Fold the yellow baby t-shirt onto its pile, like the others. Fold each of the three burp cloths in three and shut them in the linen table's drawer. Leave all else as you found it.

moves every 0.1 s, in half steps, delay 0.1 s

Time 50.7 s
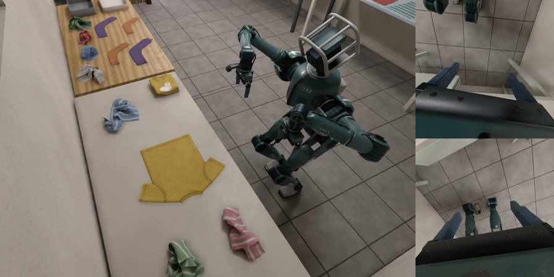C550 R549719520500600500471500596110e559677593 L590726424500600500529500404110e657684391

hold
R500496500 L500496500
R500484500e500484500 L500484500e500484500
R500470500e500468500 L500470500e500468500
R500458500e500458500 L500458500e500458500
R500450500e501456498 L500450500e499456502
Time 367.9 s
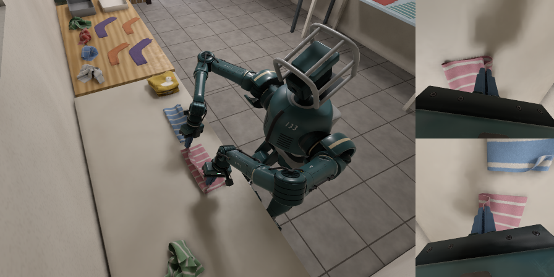C550 R477740438475594476570535562002e500677524 L501742387466594496407466485002e556654334

R517508510487478515500 L515508506496522519500
R517510510488480514500 L515508506497520518500
R517508507486480512500 L515508506500520517500
R517508507486480510500 L513510506502520518500e511512481
R516510509485482507500 L513510506503518517500
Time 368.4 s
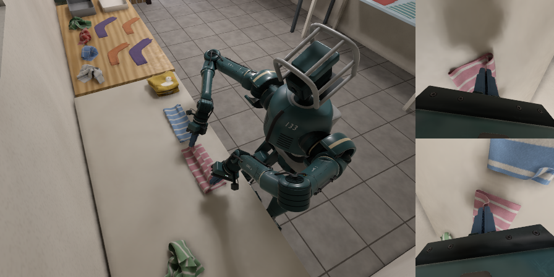C550 R481743440469586459551551569002e508681535 L505744388450586503414449504002e558655330

R516510509485482507500 L513510506501518516500
R514510508487482508500 L514510505501516516500
R514510508487484508500 L514510505502516514500
R514510508488486506500 L511510505502516514500
R513510509488486506500 L509510504502514514500
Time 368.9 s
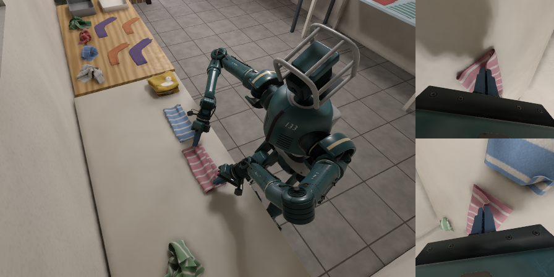C550 R486745443471578444536563569002e518684543 L509746390439578513424438516002e562661324

R511510508489486505500 L509510504504512512500
R511510505489488505500 L508508503502512511500
R511510505492488504500 L509508504502512511500
R508508506494490505500 L508508503501510508500
R505504503495494504500 L504504501501506506500
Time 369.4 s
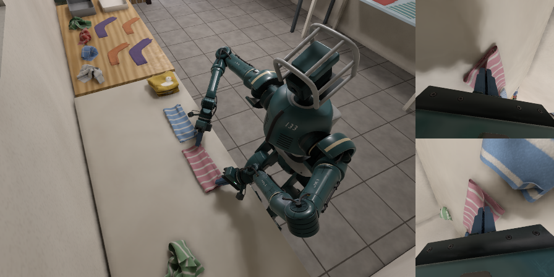C550 R489748444475571434525571566002e525685548 L512749391433571522433429523002e565669318

hold
R500500500
L500500500
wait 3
R498502499 L500502500
R498504499500500500514 L498504499500500500514
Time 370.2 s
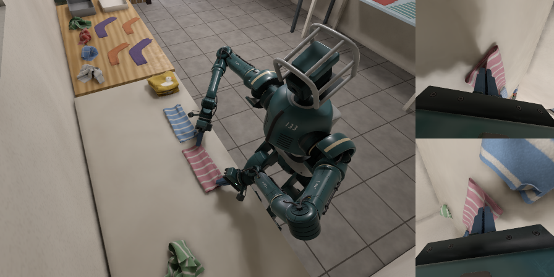C550 R489748444475570433523572566002e526685549 L512749391432570524435428524002e566671317

hold
hold
hold
hold
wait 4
R503498507 L504500501
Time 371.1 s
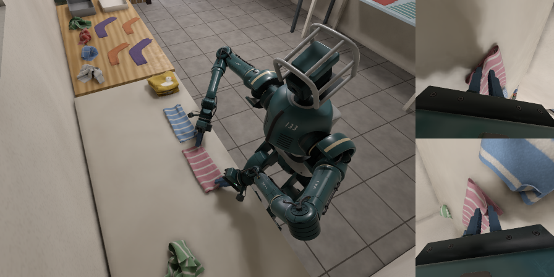C550 R489749444475570433523572566016e526685548 L512750391432570524435428524016e566671317

R505498511 L512498501
R507496515 L514496500
R507494515 L516494499
R506492516 L514492498
R506492516 L514492498
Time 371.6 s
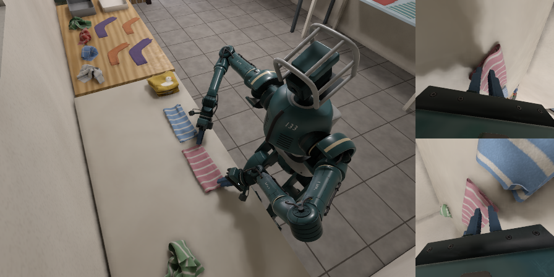C550 R490748448475569432523572566016e530685550 L515749391432570524435428524016e567671316

R506490516 L515490496
R504488512 L515488493
R503486507501500498500 L511488491500500497500
R502486504502500497500 L508486489
R499482502506500495500 L508480486497500493500
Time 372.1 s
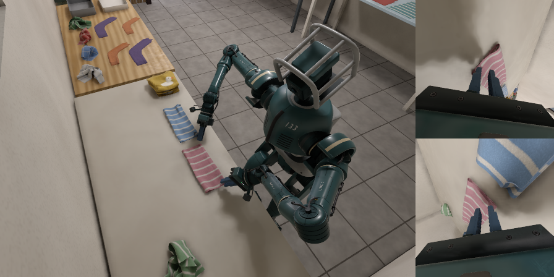C550 R491744451476570433524571566016e535685553 L518746389433570524434429524016e571669314

R497476500509500494500 L507476483496500488500e522460496
R498472499510500493500 L504472481494500484500e523452502
R497468498511500491500 L501468478494500484500e527448504
R492466497511500491500 L500464476494500484500e531448505
R491464496510500490500 L501464474494500484500e533460499
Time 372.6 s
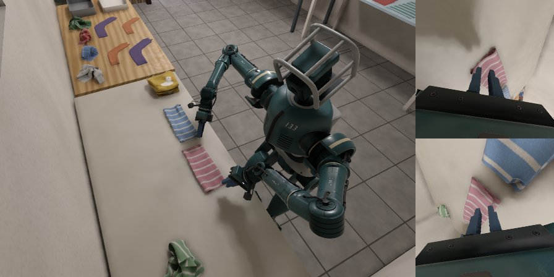C550 R491737451481577439528563572016e533685552 L519738384442579520426438526016e577658314

R492466494511500488500 L501468471494500484500e531470498
R492468494509500487503 L500474468496500485503e531478495
R490472490506502482500 L498478462496500485500e530490492
R488474486503506478503 L496480458496500485503e528502488
R489476477500508476500 L492482453494500484500e525504489
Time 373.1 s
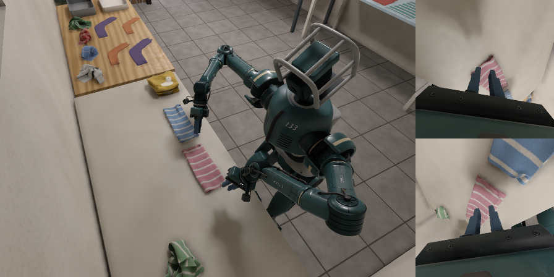C550 R488729449492583446537553576022e525683548 L519730375453587517418450529022e586650313

R486476471500508476503 L488484445494500484503e520500492
R485478465501506474500 L484484440495500487500e516500494
R486478458500506476503e453478459 L482486436495500487503e513500495
R486478454500506476500e454478458 L480488435494502484500
R485478455500508476503e456482454 L479488433494500484503
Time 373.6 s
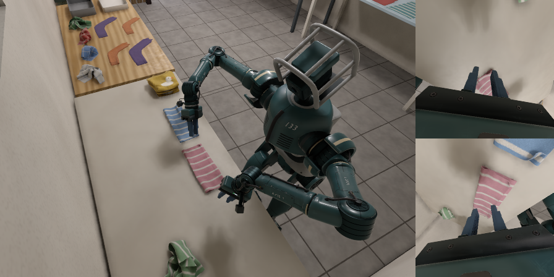C550 R485722440508584446553542573029e513679539 L515726359466593512412464531028e591651310

R486480454499508474500 L476492434495500487500
R486482454499506474503 L476494437495500487503
R488484455500506476500 L480494439495500487500
R490484459499508477500 L480496442495500487500
R492484463495510477500 L482498446495500489500
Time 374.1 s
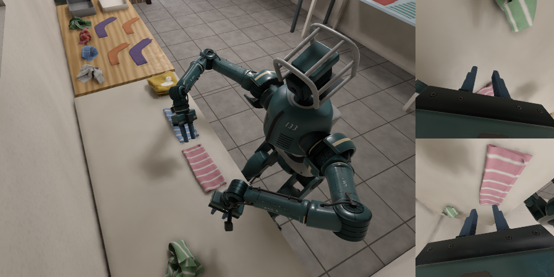C550 R481717428524580445566528570034e502675526 L509724342479597508408477533034e589653310

R491486464492510477500 L483502451497500493500
R491488464489512477500 L485504452498500496500
R494488464489512477500 L485504452498500496500e488502504
R495486465491510479500 L485504455496500495500
R495488465489510480500 L483504458496500495500
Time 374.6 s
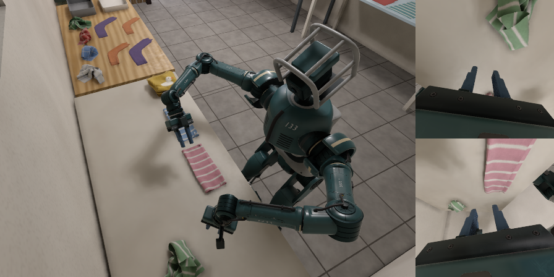C550 R479713418534569436578518560034e497677519 L504724328485599506407484533034e585655311

R497490466489510480500 L484508460498500496500
R498490469491510481500 L486508461498500496500
R498490469491510481500 L487508464498500496500
R499492470493510483500 L489510467498500496503
R497494473493508485500 L489510470
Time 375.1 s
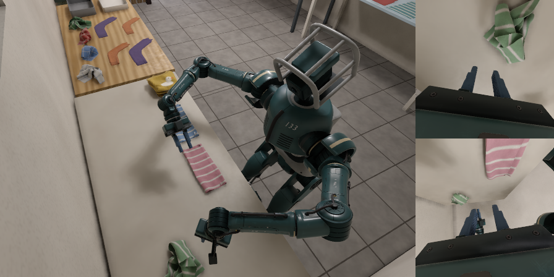C550 R478710409539556427585508552034e494679514 L500726318489599504406489534034e580658312

R499494474493506485500 L488508472500500497500
R499494477493508485500e495504489 L489508475
R499494480494508488500e497500493 L491508479500500497500
R501498488 L496504488
R501500496 L499502494
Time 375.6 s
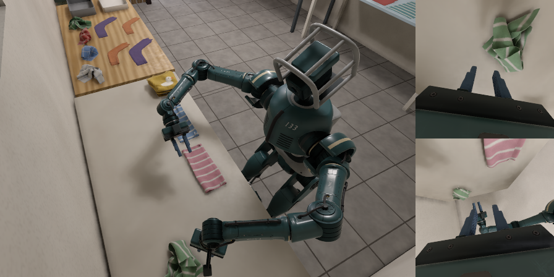C550 R478709403541547422589500546034e493681511 L498729311492600504406491534037e576661313

hold
L500500500
L500500500
L501502496
L501506488499502502500
L500510486499504502500
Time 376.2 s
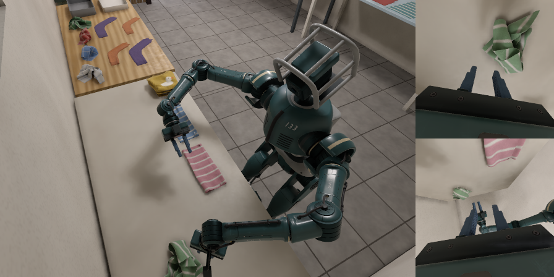C550 R478709403541547422589500546034e493681511 L498729310492600503406491534037e576661313

L500512486502504501497
L500512486502504501497e501504498
L502514484500506503500e501502498
L502514484499506502500e502508497
L502516484500506503500e503510495
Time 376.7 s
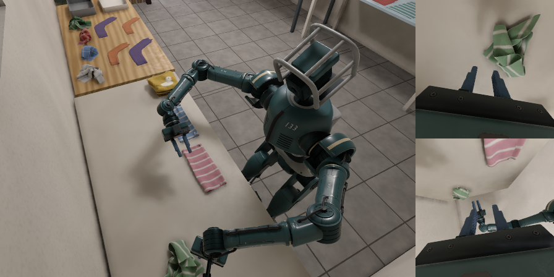C550 R478709403541547422589500546034e493681511 L498733306490599504408490538034e577663312

L500518486500506503500e501510496
L499518487500506503500
L499518492500506503500
L497520493500506503500
L496522495502506501500
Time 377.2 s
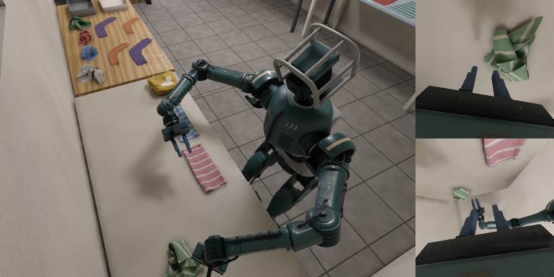C550 R478709403541547422589500546034e493681511 L498737303488599505411487543034e577666311

L496522495500504500500
L498522499498502499500
L497524500497502498500
L496524502498500496500
L496524502498500496500
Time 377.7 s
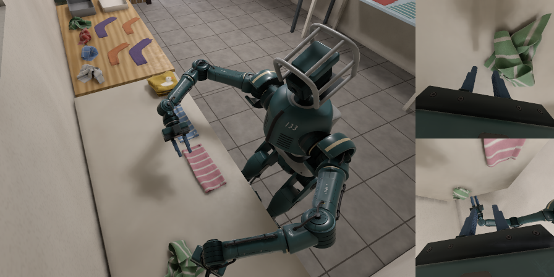C550 R478709403541547422589500546034e493681511 L497744303490599505412489546034e575670311

L496520502498500496500
L495516504
L494512505
L492508504
L489504505
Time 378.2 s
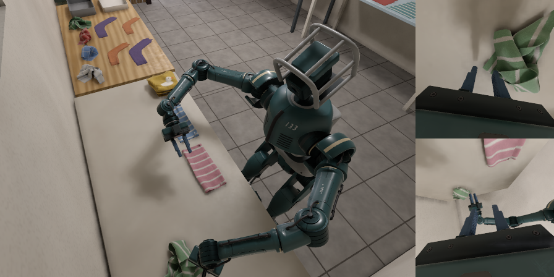C550 R478709403541547422589500546034e493681511 L496748304492600504412491546034e572672313

L489504505
L492502504
hold
hold
hold
L506488495500500500497
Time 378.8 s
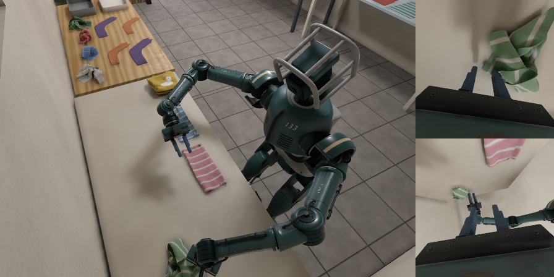C550 R478709403541547422589500546034e493681511 L494749304492600504412491546034e570673314

L511476491
L512472494500502500500e508480496
L508476496498506499500
L502482497500512500500
L500488497501516498500
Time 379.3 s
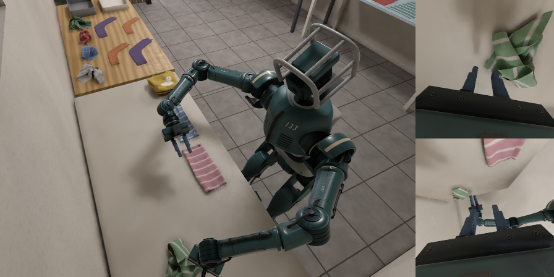C550 R478709403541547422589500546034e493681511 L496743303492600503413491548031e572670313

L497490498501516498500
L494490498500518500500
L492490497500520500500
L491492496500518500500
L487494494500518500500
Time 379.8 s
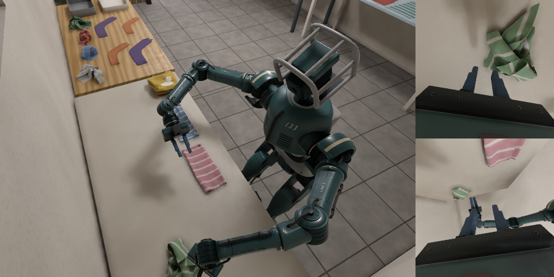C550 R478709403541547422589500546034e493681511 L495740302493600505422492561031e571670314

L486496492500518500500
L484498491500516500500
L483498490500514500500
L481500492500512500500
L483500493500510500500
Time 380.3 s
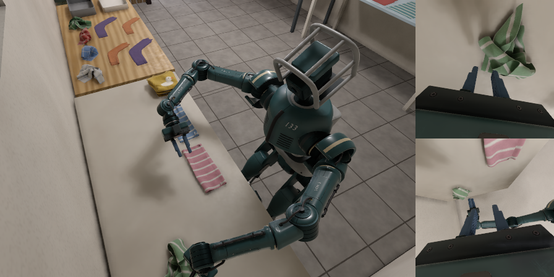C550 R478709403541547422589500546034e493681511 L491739300495600506432492573031e565673317

L491500496
hold
hold
hold
B502502500
B509509500
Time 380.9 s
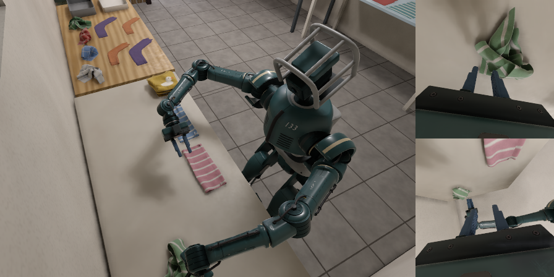C550 R478709403541547422589500546034e493681511 L489739299495600506435492576031e562675320

B516516500
B519519500
B515516500
B507508500
hold
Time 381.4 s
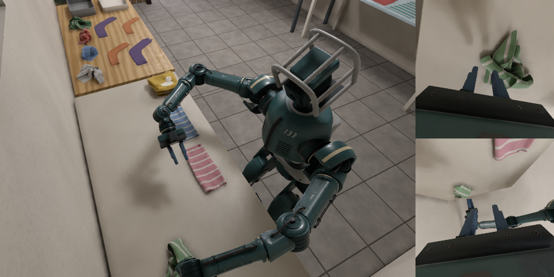C550 R474709393541547422589500546034e489681501 L485740289495600507435492576031e559675310

hold
hold
hold
hold
hold
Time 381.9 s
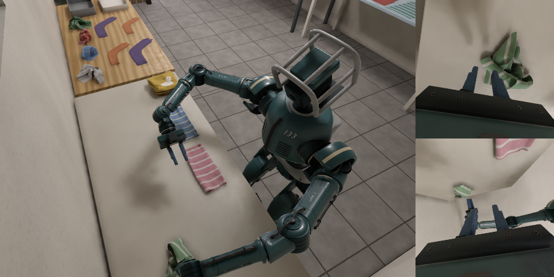C550 R474709393541547422589500546034e489681501 L485739289495600506435492576031e559675310

L500504500
L500508500
L500512500
L498514499
L498516499
L500516500
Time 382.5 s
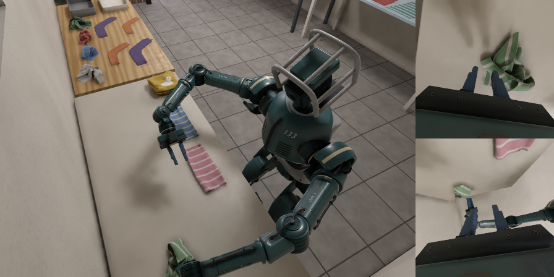C550 R474709393541547422589500546034e489681501 L485741289495600506435492576031e558676310

L500516500
L498516499
L498516499
L498518499
L500518500
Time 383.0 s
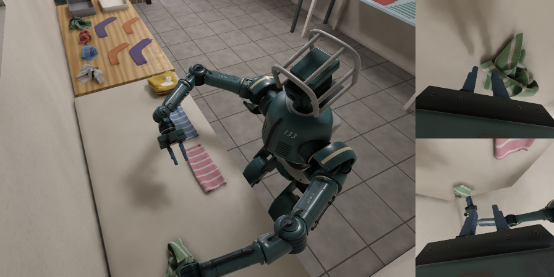C550 R474709393541547422589500546034e489681501 L485746289495600506435492576031e558679310

L500516500
L498514499
L498514499
L500512500
L500510500
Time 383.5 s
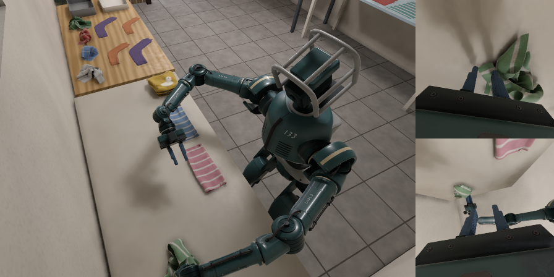C550 R474709393541547422589500546034e489681501 L485750289495600506435492576031e557681311

hold
hold
hold
L501502498
L502508497
L503512495
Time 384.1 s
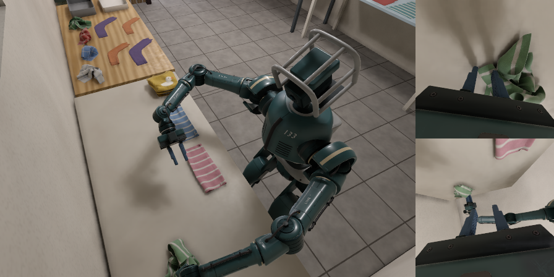C550 R474709393541547422589500546034e489681501 L485751289495600506435492576031e557682311

L503512495
L502510494
L501508496
L500508500
hold
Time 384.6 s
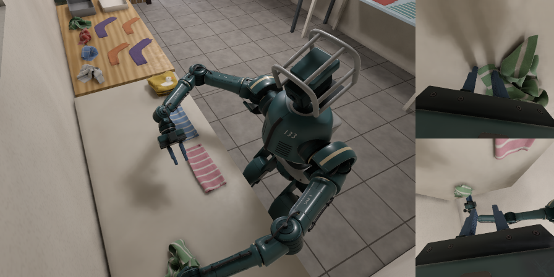C550 R475709393541547422589500546034e489681501 L485754287495600506435492576031e557684311

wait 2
L500508500500500500496
L499508502
L498508503500500500492
L497506505
L497506505503500500496
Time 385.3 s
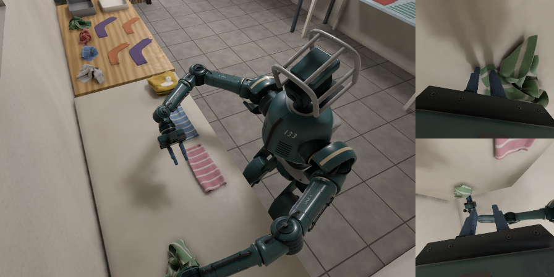C550 R475709393541547422589500546034e489681501 L485754287495600506435492576022e557684311

L497508505
L497508505500500500495
L498506506
L498506506500502500496
L497508505
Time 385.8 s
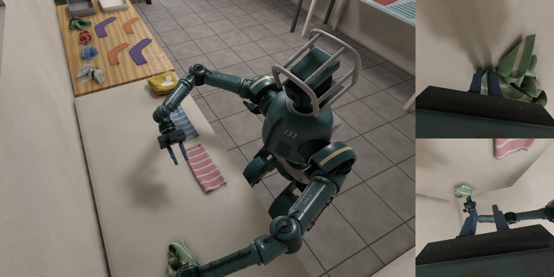C550 R475709393541547422589500546034e489681501 L485754288495600506435492576010e556684311

L497508505503500500497
hold
L498506503500500500495
L497508505
hold
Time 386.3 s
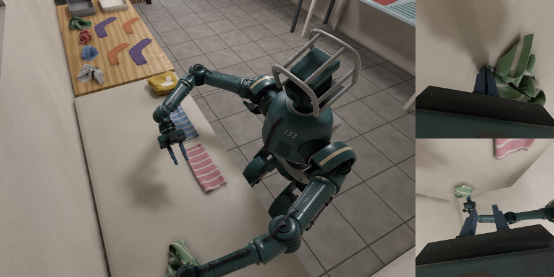C550 R475709393541547422589500546034e489681501 L484754289495600506435492576002e556684312

hold
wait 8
L499500504500500500500
L501490506499498502500
L503482502498496503500
L504474501496496502500
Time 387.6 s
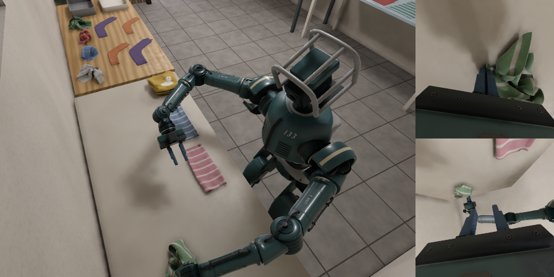C550 R474709393541547422589500546034e489681501 L484753290494600505434492575002e557683311

L503474502496496502500
L502472501
L503472502498496503500
L503468502498496503500
L504468505496496502500
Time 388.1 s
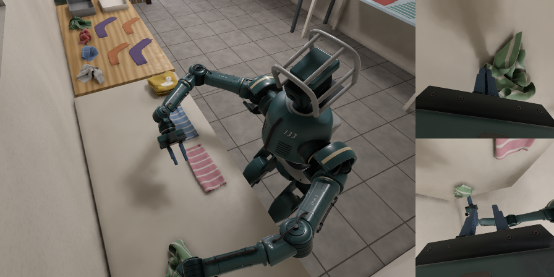C550 R474709393541547422589500546034e489681501 L485745290491600502432492573002e561677307

L504468505495494504500
L505468503495494504500e517468493
L505466503495494504500
L504464505496494502500
L503462507494492501500
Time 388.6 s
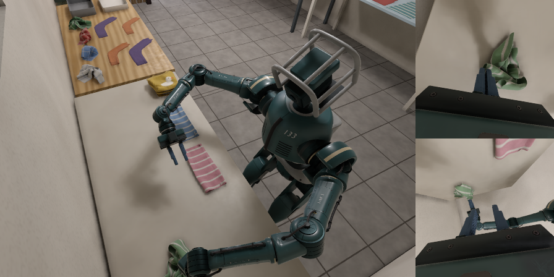C550 R474709393541547422589500546034e489681501 L486736291488599497429493570002e566670305

L503462510493490503500
L504462512493490503500
R500502497 L502460511493490503500
R501506496498502499500 L501458513492490501500
R500508493 L501458516492490501500
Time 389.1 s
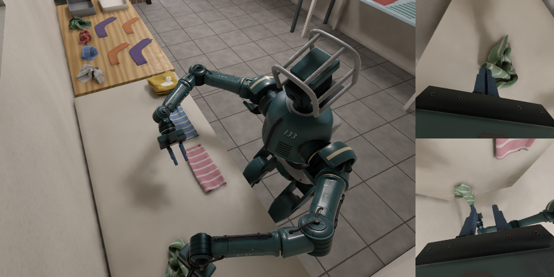C550 R474709392541547422589500546034e489681501 L487726294486598490423496563002e569664305

R499508494498504499500 L500458517493490503500e506468509
R500508493 L499458519492490504500
R500510493498502499500 L499458522490490503500
R500510490497504500500 L499458522492490501500
R500512490497504500500 L497460522493490503500
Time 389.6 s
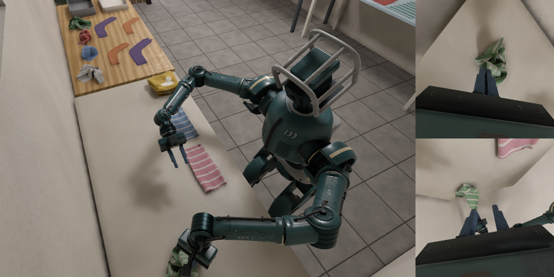C550 R474711390539545420590500544034e489682500 L487714299484597480417498556002e570656307

R501512491498504499500 L498460523493490503500
R500512490498504499500 L498460523493488503500
R500512490498504499500 L499462526492488501500
R501512488497504500500 L499464526490490503500e495470521
R501512488496504499500 L499464526490490503500e497470522
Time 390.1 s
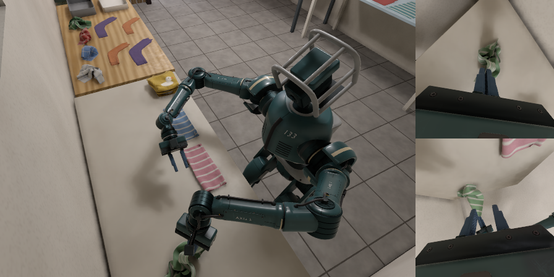C550 R474715388536543417592500540034e489684500 L486703306485595472412500547002e569649311

R501514488497504498500 L497464525493490503500e497474522
R501514488498504499500 L497470525494490501500
R501514488498504499500 L500470524494490501500
R501514488498504499500 L500470527496490502500
R501514488496506499500 L499470529496490502500
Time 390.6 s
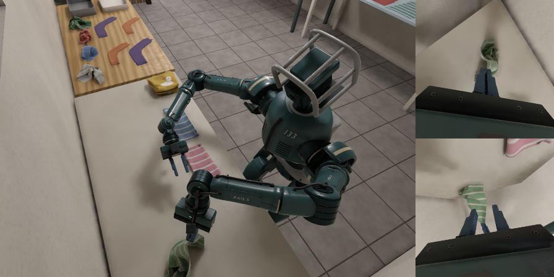C550 R475718384533541415593500537034e489687499 L486694312485592465408500539002e568643316

R501512488 L496472529494490501500
R500512490498504499500 L496472529496490499500
R498512489498504499500 L495474531497490500500
R501514488497504498500 L498474530496490502500
R501512488496504499500 L497476532496492502500
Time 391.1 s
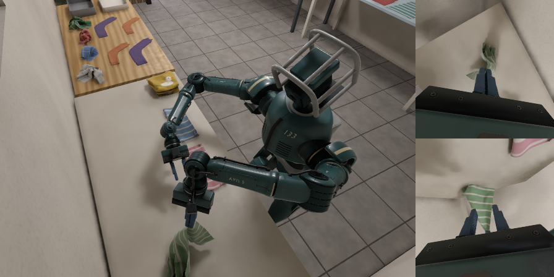C550 R475722381530539413594500533034e488690497 L485687321488591460405501530002e565639323

R500512490497504500500 L497476532497492500500
R501512491498504499500 L498478530497492500500e488484531
R501512491498504499500 L497480532496492502500
R501510491498504499500 L495480531496492502500
R499508492498504499500 L496482529497492500500
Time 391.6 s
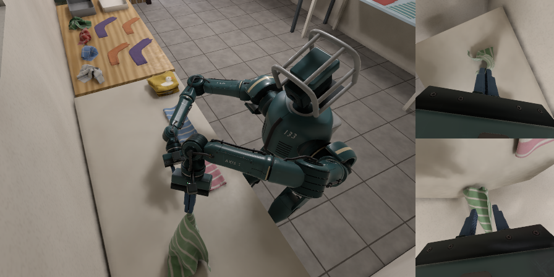C550 R475725379527536411596500529034e488692496 L484681329490589456403500523002e562635330

R500508493498504499500 L496484529497492500500
R500508493 L496484529496492499500
R500508493497502500500 L498484528497494500500
R499508494 L496486527497494500500
L497488525497494500500
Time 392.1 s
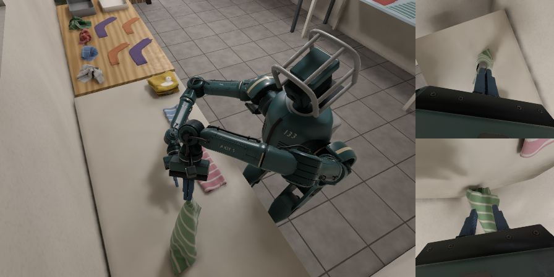C550 R475727377525534409596500527034e488695495 L483676337492588453401500517002e558634337

L497490525497494500500
L498490523
L499492519499496502500
L499496512
hold
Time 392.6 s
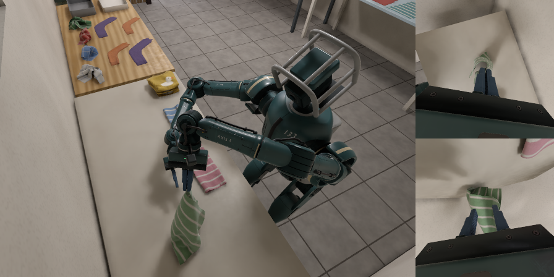C550 R475727376525534409596500527034e488695495 L483674343494587451401500512002e556633342

hold
hold
hold
hold
hold
